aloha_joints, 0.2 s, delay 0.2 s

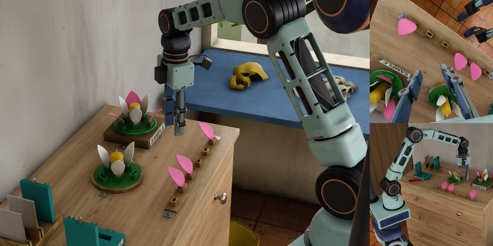R joints -6 30 -14 86 9 64 -84, 571 -32 119, 1 2 -100, -96 27 -1, 48. Torso joints 400. Base. Camera -387 826 853, 63 -59 -50, -68 -73 0
[-0.102, 0.532, -0.245, 1.498, 0.161, 1.119, -1.473, 0.34, 0.400, 0.000, 0.000, 0.000]

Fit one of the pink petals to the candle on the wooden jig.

[-0.054, 0.565, -0.370, 1.476, 0.220, 1.132, -1.093, 0.34, 0.400, 0.000, 0.000, 0.000]
